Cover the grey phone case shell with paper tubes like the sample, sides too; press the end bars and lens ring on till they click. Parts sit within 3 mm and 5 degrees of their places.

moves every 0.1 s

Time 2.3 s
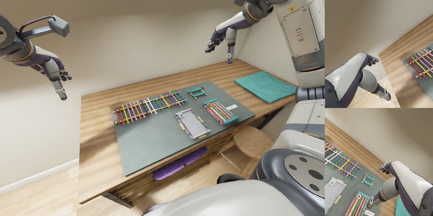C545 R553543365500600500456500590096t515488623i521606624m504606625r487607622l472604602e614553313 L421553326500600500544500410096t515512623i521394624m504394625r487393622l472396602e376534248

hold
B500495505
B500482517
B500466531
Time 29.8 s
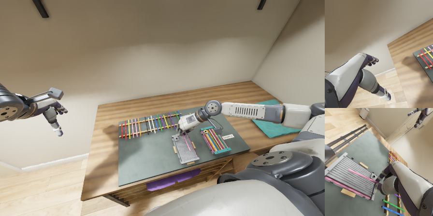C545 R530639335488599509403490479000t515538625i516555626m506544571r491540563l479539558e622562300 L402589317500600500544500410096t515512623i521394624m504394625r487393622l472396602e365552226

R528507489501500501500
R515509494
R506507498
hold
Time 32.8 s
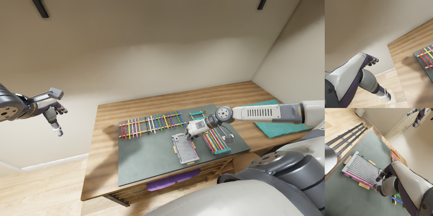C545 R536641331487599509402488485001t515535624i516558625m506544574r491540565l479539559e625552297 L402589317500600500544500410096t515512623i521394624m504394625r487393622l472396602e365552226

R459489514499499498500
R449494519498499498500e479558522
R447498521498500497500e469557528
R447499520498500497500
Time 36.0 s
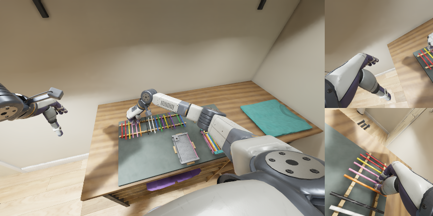C545 R457646358500600500402500479000t514536625i516553626m506544574r490540565l478539559e552597328 L402588317500600500544500410096t515512623i521394624m504394625r487393622l472396602e365552226

Rt501504499i500499499r500500498l500500498
Ri500501499m500500498
hold
hold
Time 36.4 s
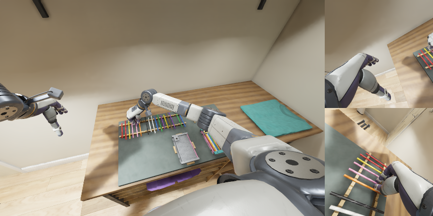C545 R457646358500600500402500479000t515536625i516552626m506544572r490540563l478539558e552597328 L402588317500600500544500410096t515512623i521394624m504394625r487393622l472396602e365552226

R500492500e503494504
R503484498
R516480491501501500500
R531483482503501500500
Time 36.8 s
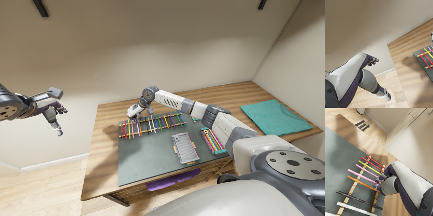C545 R462640356500600501402500480000t515536625i516552626m506544572r490540563l478539558e557595329 L402588317500600500544500410096t515512623i521394624m504394625r487393622l472396602e366552226

R541490477504500501500
R544496474503500501500
R545499473503501501500
R545500473503501501500
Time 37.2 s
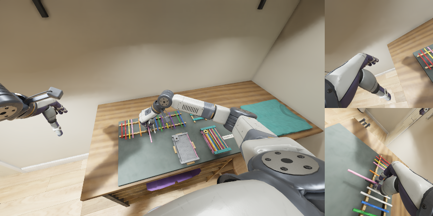C545 R480638345498600507402499481000t515536625i516552626m506544572r490540563l478539558e579594324 L402588317500600500544500410096t515512623i521394624m504394625r487393622l472396602e365552226

R545500474504500501500
R546501473504500501500
R545500474503501501500
R545500474503501501500
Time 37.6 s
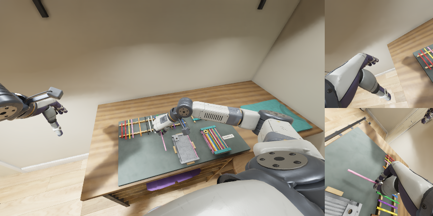C545 R499638335496599513402499482000t515536625i516552626m506544572r490540563l478539558e600587315 L402588317500600500544500410096t515512623i521394624m504394625r487393622l472396602e365552226

R544501474504500501500
R541502475504500501500
R531503482
R519505489
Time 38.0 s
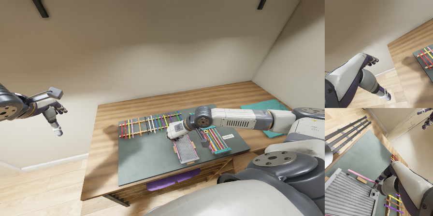C545 R514638327495598518402498482000t515536625i516552626m506544571r490540563l478539558e616573305 L402588317500600500544500410096t515512623i521394624m504394625r487393622l472396602e365552227

R509505496
hold
hold
hold
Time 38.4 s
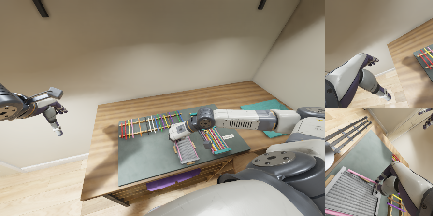C545 R516640326495598517402498482000t515536625i516552626m506544571r490540563l478539558e618571303 L402588317500600500544500410096t515512623i521394624m504394625r487393622l472396602e366552226

R501501500499501499500
R501504500498502499500
R501507500
R500509499
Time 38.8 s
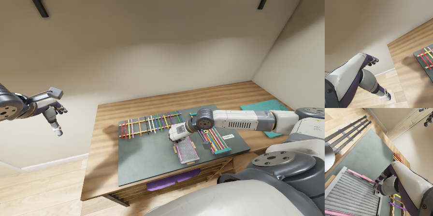C545 R517642325496599516401499484000t515536625i516552626m506544571r490540563l478539558e618572303 L402588317500600500544500410096t515512623i521394624m504394625r487393622l472396602e366552226

R500509499
R500508499
R501505498
R501502497t501504499
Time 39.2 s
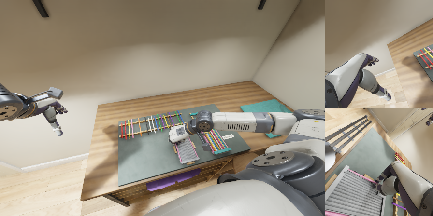C545 R517644325496599516401499484000t515536625i516552626m506544571r490540563l478539558e617573303 L402588317500600500544500410096t515512623i521394624m504394625r487393622l472396602e365552226

Rt500501500
Rt500499500
Rt500497500i499504501
Rt500495500i499506501
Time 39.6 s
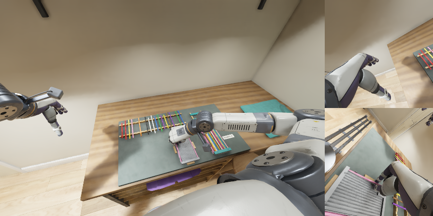C545 R517644325496599516401499484000t514533625i516553626m506544571r490540563l478539558e618573303 L402588317500600500544500410096t515512623i521394624m504394625r487393622l472396602e366552226

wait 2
Rt501497500
Rt501497500
Rt501497500
Rt500497500
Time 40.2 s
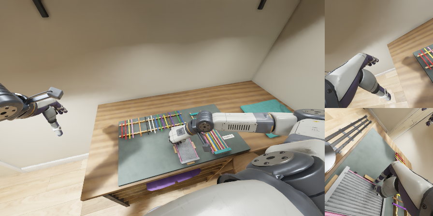C545 R517644325496599516401499484003t515531624i516554626m506544571r490540563l478539558e618573303 L402588317500600500544500410096t515512623i521394624m504394625r487393622l472396602e366552226

Rt500496500
hold
Rt500496501
hold
hold
hold
hold
hold
Rt500496501
hold
hold
hold
hold
Rt500495501
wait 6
Rt500494501
hold
hold
hold
hold
hold
